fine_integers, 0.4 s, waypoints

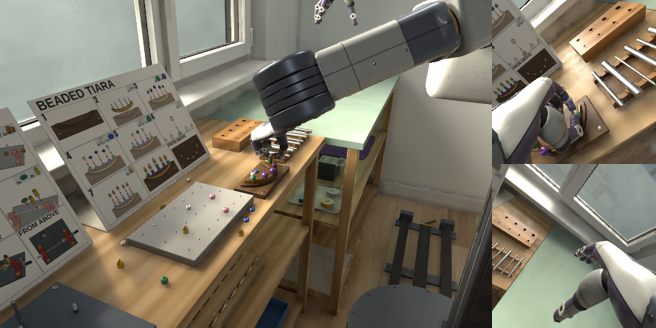R 431 -281 356, 0 0 -100, 100 0 0, 96, tips 15 -12 123, 21 106 124, 4 106 125, -13 107 122, -28 104 102. L 473 122 40, -1 -10 -99, -100 9 1, 0, tips 18 -35 106, 19 -56 108, 6 -45 63, -10 -43 56, -22 -41 51. Base. Camera 113 969 475, 41 -80 -44, -89 -45 -1
43114,-28104,35566,-22206,-22218,2,9600,1494,-1205,12306,2111,10565,12424,395,10633,12532,-1255,10668,12163,-2814,10436,10223,47272,12222,4038,20644,-22581,1015,40,1760,-3494,10603,1860,-5581,10777,639,-4487,6299,-1034,-4305,5565,-2185,-4142,5086,0,0,0

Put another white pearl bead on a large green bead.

43114,-28099,35568,-22208,-22223,5,9600,1492,-1200,12307,2112,10562,12425,393,10631,12533,-1256,10666,12164,-2814,10435,10224,47273,12221,3938,20651,-22574,1031,1138,1765,-2659,10733,1738,-6635,10801,639,-4389,6802,-1035,-4105,5965,-2185,-4142,5386,0,-12,2
